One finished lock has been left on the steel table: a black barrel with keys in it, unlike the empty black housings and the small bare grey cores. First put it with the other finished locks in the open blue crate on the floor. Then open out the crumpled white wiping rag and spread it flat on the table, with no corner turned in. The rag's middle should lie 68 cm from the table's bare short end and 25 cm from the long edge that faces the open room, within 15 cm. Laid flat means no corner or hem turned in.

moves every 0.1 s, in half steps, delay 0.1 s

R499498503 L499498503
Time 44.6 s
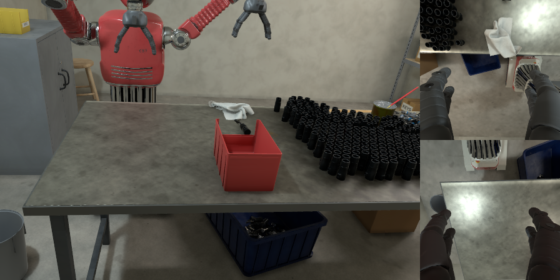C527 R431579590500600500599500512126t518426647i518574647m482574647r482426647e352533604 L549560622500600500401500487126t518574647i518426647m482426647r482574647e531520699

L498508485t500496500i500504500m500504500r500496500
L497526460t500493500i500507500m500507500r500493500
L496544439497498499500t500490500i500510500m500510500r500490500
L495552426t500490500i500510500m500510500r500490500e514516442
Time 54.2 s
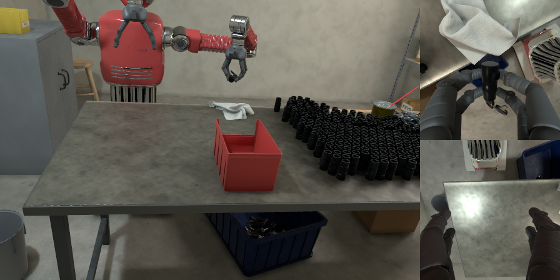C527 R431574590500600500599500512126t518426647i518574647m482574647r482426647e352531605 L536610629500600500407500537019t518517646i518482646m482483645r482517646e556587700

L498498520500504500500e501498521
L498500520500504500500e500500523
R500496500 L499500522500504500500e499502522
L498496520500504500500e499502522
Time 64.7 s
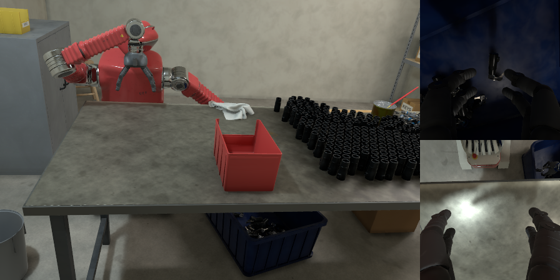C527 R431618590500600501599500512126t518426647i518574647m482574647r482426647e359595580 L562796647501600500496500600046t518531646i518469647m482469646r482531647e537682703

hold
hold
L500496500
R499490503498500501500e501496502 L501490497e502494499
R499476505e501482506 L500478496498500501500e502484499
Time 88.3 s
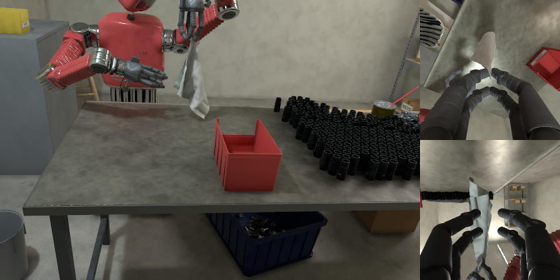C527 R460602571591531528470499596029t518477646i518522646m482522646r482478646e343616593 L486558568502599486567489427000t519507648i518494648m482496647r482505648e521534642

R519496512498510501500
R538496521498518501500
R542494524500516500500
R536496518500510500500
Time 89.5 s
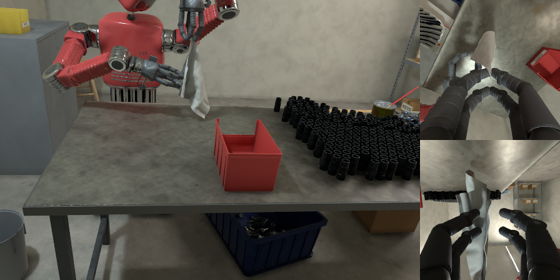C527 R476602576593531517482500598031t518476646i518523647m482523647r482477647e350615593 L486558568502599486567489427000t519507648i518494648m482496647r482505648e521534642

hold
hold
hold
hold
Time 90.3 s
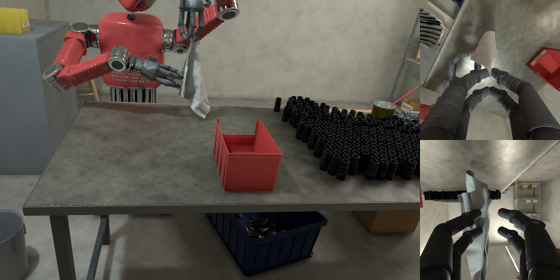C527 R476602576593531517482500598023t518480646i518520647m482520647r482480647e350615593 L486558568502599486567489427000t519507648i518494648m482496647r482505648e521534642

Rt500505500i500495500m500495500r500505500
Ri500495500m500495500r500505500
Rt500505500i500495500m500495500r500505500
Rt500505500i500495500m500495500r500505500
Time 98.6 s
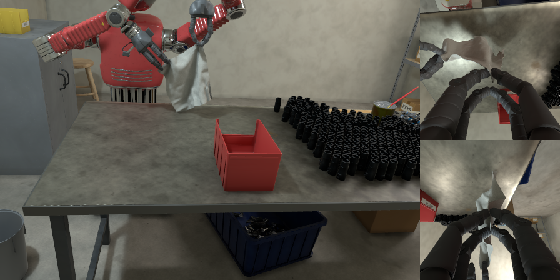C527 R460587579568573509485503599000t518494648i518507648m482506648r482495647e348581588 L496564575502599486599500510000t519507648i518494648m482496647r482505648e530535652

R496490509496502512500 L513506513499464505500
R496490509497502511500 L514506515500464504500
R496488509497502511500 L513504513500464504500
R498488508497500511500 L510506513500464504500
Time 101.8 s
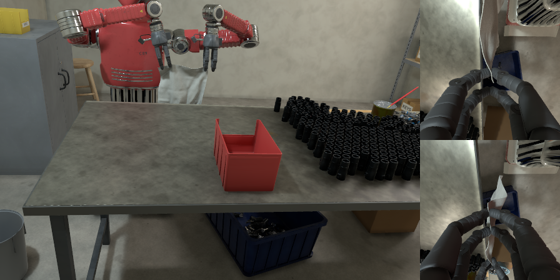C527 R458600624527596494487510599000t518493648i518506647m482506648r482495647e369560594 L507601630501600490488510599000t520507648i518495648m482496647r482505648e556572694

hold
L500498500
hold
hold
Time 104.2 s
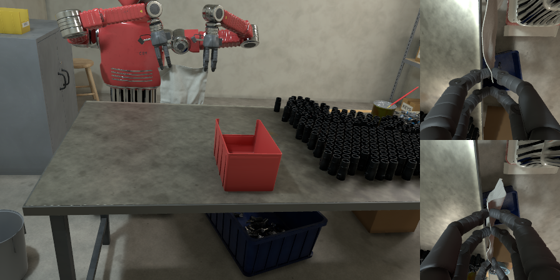C527 R458600624527596494487510599000t518493648i518506647m482507648r482495647e369560594 L507601630501600490488510599000t520507648i518495648m482496647r482505648e556572694

hold
hold
hold
hold
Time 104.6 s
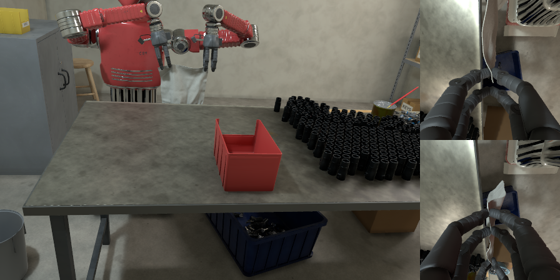C527 R458600624527596494487510599000t518493648i518506647m482507648r482495647e369560594 L507601630501600490488510599000t520507648i518495648m482496647r482505648e556572694

hold
hold
hold
hold
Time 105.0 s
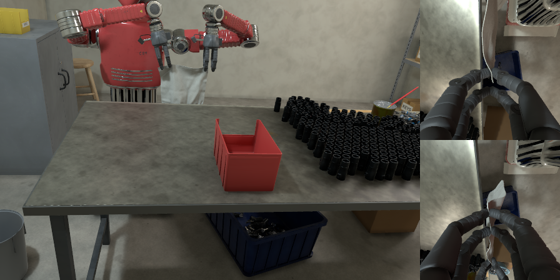C527 R458600624527596494487510599000t518493648i518506647m482507648r482495647e369560594 L507601630501600490488510599000t520507648i518495648m482496647r482505648e556572694

hold
hold
hold
R509510472496500500500 L507510470497500499500
R515522440493500500500 L514522438493500500500
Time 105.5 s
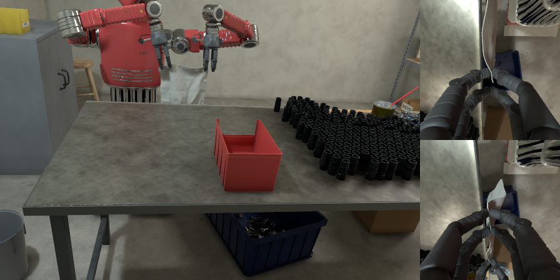C527 R458601623527596494487510599000t518493648i518506647m482507648r482495647e369560594 L507602629501599490488510599000t520507648i518495648m482496647r482505648e556572694

R519530419490500499500e491516494 L519530419490500499500
R521534410487500498500e491518494 L521534410487500498500
R522532409487500498500e497518495 L522534409487500498500
R521534408487500498500 L521532408486500499500
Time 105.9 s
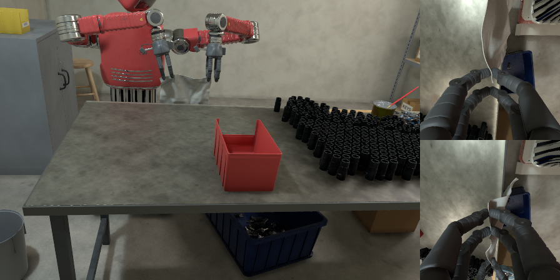C527 R463609602528595485487519597000t518493648i518506647m482506648r482495647e368564593 L512610608502598482488518598000t520507648i518495648m482496647r482505648e554565687

R522536405487500498500 L522534405486500499500
R521530408487500498500 L522532405486500499500e488480453
R521528408487500498500 L522528405485500498500e486484445
R522528409487500498500 L522526405487500498500
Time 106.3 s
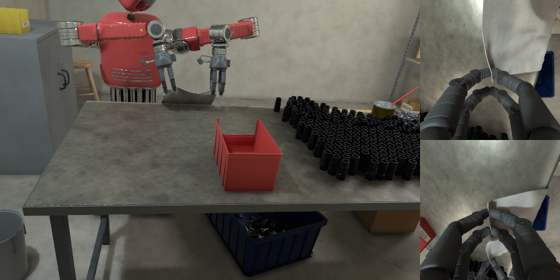C527 R468616583528593478487526596000t518493648i518506647m482506648r482495647e369569592 L517617589503597474488526596000t520507648i518495648m482496647r482505648e552560679

R521526408487500498500 L522526405487500498500
R522524405488500496500m500450455 L519524404486500499500
R524522404488500496500 L521522403486500499500
R521524403487500498500e534518510 L522522400487500498500
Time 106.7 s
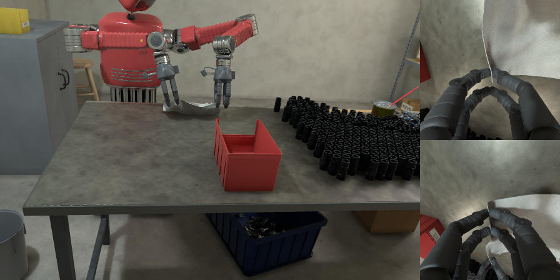C527 R473623559530591470488535593000t518493648i518506647m482507648r482495647e376575593 L523624565504594465488535593000t520507648i518495648m482496647r482505648e546556662

R522522405487500498500e548514513 L522522400487500498500
R521520410487502498500 L520520409487500498500
R516524434490502499500 L514522431488500500500
R513526459492500498500 L509524457
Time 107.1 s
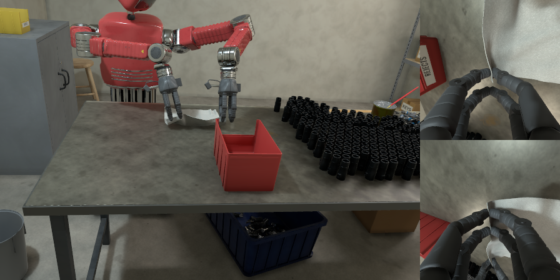C527 R478629539530588463488542590000t518493648i518506647m482507648r482495647e386579596 L527630545505591459489542590000t520507648i518495648m482496647r482505648e541558649

R506528487 L505526485496500500500
R501524506 L500526504
R499514510 L496516509
hold
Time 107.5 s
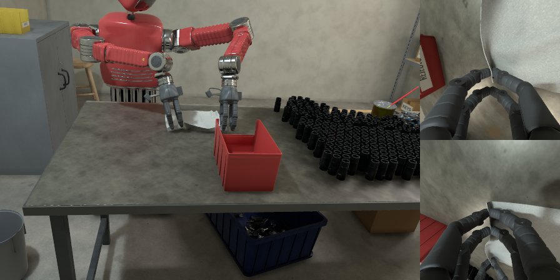C527 R479635538531587461488544589000t518493648i518505647m482507648r482495647e386583597 L528635544505590457489543589000t520507648i518495648m482496647r482505648e540560647

hold
L501496502
hold
hold
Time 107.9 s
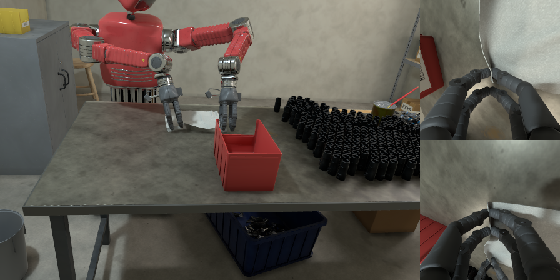C527 R478635538531587461488544589000t518493648i518505647m482507648r482495647e386583596 L528635544505590457489543589000t520507648i518495648m482496647r482505648e540560647

hold
R501494502t501534475i500456464m500454462r500544463
R501492502t501512490i500480486m500478484r500520485
R501492502t501485498i500515499m500513497r500485498
R499490503t500475499i500529501m500526499r500472500
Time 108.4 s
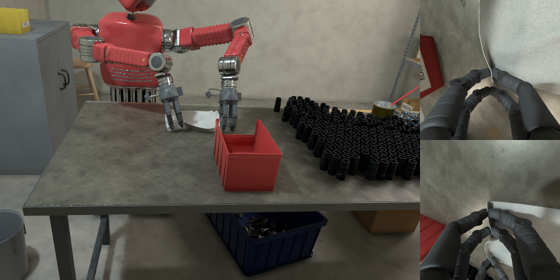C527 R479634538531587461489544589000t518490646i518505644m482507646r482494645e386583597 L528635544505590457489543589000t520507648i518495648m482496647r482505648e540560647

R499490503t500473500i500533501m500531500r500468501
R498488501t500484500i500521501m500521501r500479501
R498484501t500496500i500507500m500507500r500493500
R498480501
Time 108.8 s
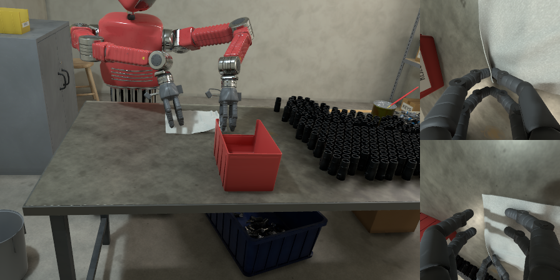C527 R479632538531587461489544589053t518465646i518534646m482535646r482466646e386582596 L528635544505590457489543589000t520507648i518495648m482496647r482505648e540560647

R498470504t500502500
R495458508 L504496502500498500500
R491442512503500501500 L522496505503492501500
R486432520 L545496508505486501500
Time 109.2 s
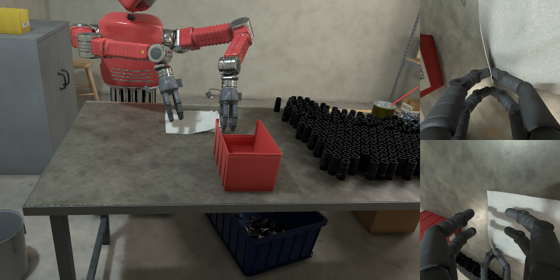C527 R477623540531587462489543590051t518467646i518533646m482534646r482466646e385577596 L530635544506590458486543589000t520507648i518495648m482496647r482505648e541560647

R484428528505500501500e480454498 L565496510508482502500
R478434534510500501500 L574496511509480504500
R477438539510500501500 L577494512512480504500
R476442542510500501500 L575494513512478504500
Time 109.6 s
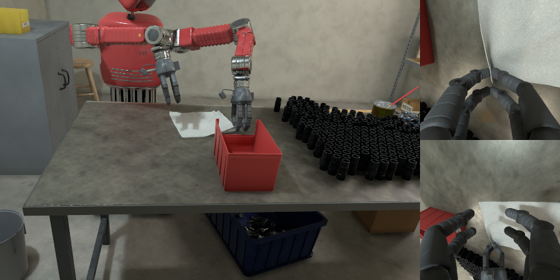C527 R474611545530589466488539591051t518467646i518533646m482533646r482466646e381570596 L543635546508593464474537589000t520507648i518495648m482496647r482505648e541561648

R476440545511500503500 L576496510511478503500
R473440544513500502500 L577496512511478503500
R476444542512500500500 L574494511511478503500
R477446539510500501500 L576494510511478503500
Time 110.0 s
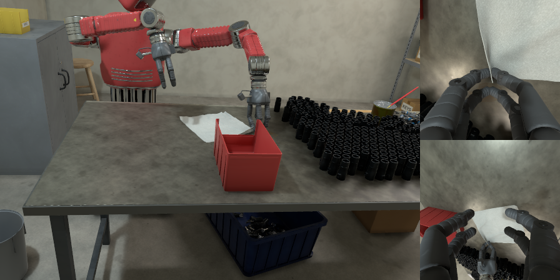C527 R467597556529592474488530595051t518467646i518533646m482533646r482467646e374562595 L563635550511597476456526586000t520507648i518495648m482496647r482505648e539564643

R482458532508500502500 L566496509508482502500
R487470522505500501500 L555498509508484502500
R494482513 L531496505
hold
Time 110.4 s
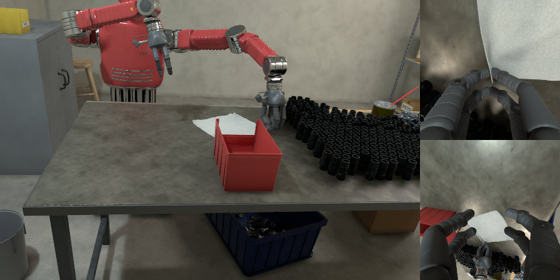C527 R464591561529593478488526596051t518467646i518533646m482533646r482467646e372560595 L574635551511598483447520582000t520507648i518495648m482496647r482505648e536568638

L501496502499498498500
hold
hold
Lt499462472i500549456m500547457r500452456
Lt499475483i500536473m500534474r500465473
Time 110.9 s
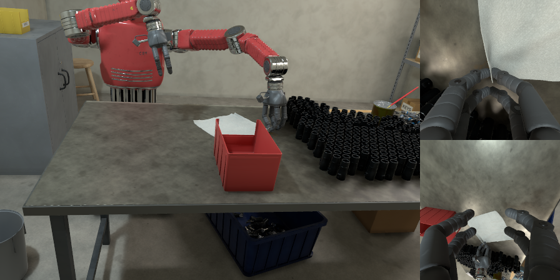C527 R464591561529593478488526596051t518467646i518533646m482533646r482467646e372559595 L574635551512598483446521582000t520507648i518495648m482496647r482505648e536568637

Lt499502495i500503493m500501494r500498493
Lt499523499i500476499m500474500r500525499
Lt499526499i500469500m500472500r500528500
Lt499523501i500470502m500475502
Lt500508500i500486500
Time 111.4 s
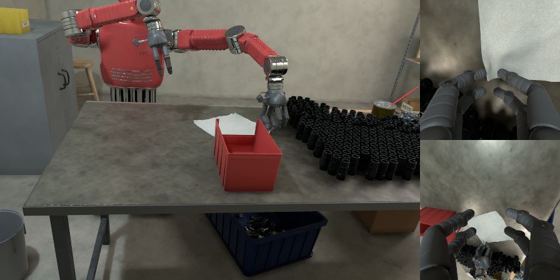C527 R464591561529593478488526596051t518467646i518533646m482533646r482467646e372559595 L574635551512598483446521582040t519530646i518474646m482475646r482526646e536568637

Li500497500
hold
Lt500499500
L501494502
L501492502
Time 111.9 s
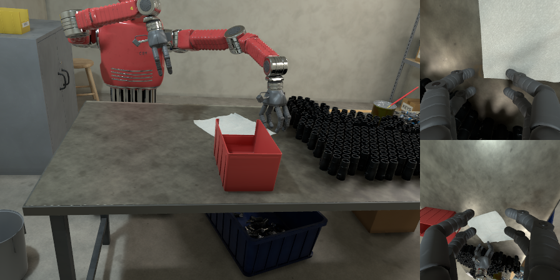C527 R464591561529593478488526596051t518467646i518533646m482533646r482467646e372559595 L574635551512598483446521582051t519533646i518467646m482467646r482533646e536568637

L498490501
L498486501
L499478503
L498464504
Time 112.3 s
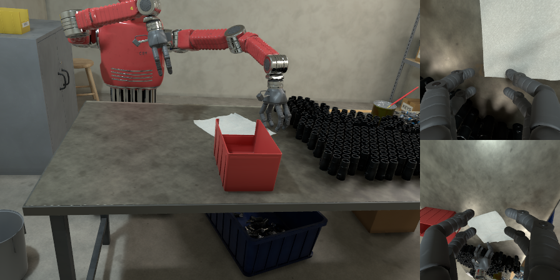C527 R464591561529593478488526596051t518467646i518533646m482533646r482467646e372559595 L574632551512598483446521582051t519533646i518467646m482467646r482533646e536567637

L492448507500502500500
L483432510501504502500
L472424515501504502500
L458424519503506501500
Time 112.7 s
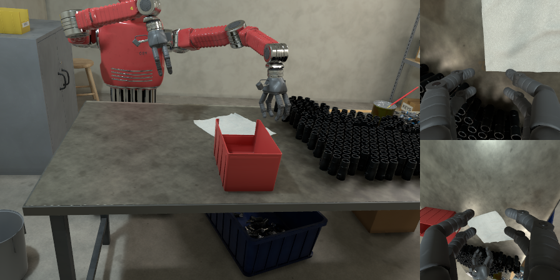C527 R464591561529593478488526596051t518467646i518533646m482533646r482467646e372559595 L570619553511598483448520583050t519533646i518467646m482467646r482533646e536560641

L449432524503508501500
L443436525504510502500
L439438527504510502500
L438440526504510502500
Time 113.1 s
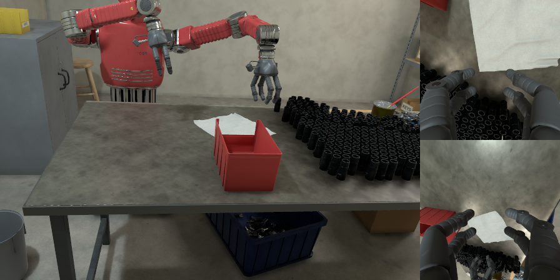C527 R464591561529593478488526596051t518467646i518533646m482533646r482467646e372559595 L560607557509598484453518586050t519533646i518467646m482467646r482533646e537553646

L438440526504510502500
L438442526504510502500e500478519
L441444526504510502500
L454456521504508502500
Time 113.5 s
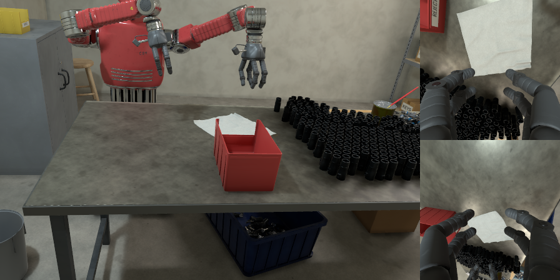C527 R464591561529593478488526596051t518467646i518533646m482533646r482467646e372559595 L546594563507599486459516590050t519533646i518467646m482467646r482533646e537547652

L467468515501506502500
L482482509501504502500
hold
hold
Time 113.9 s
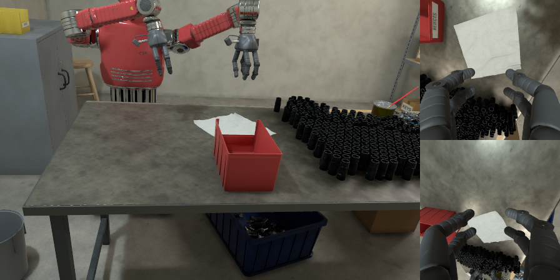C527 R464591561529593478488526596051t518467646i518533646m482533646r482467646e372559595 L540589565505599487463514592050t519533646i518467646m482467646r482533646e537544654

hold
hold
hold
hold
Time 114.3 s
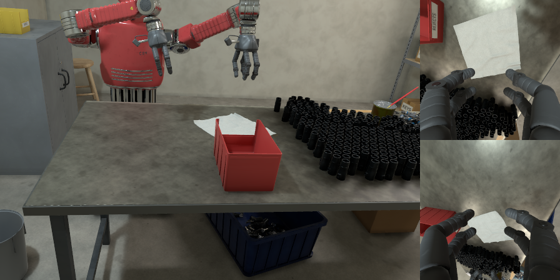C527 R464591561529593478488526596051t518467646i518533646m482533646r482467646e372559595 L540589565505599487463514592050t519533646i518467646m482467646r482533646e537544654

hold
hold
hold
hold
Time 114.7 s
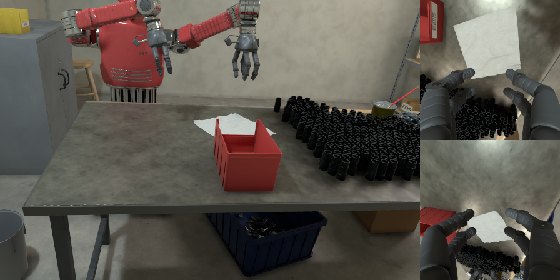C527 R464591561529593478488526596051t518467646i518533646m482533646r482467646e372559595 L540589565505599487463514592050t519533646i518467646m482467646r482533646e537544654

done
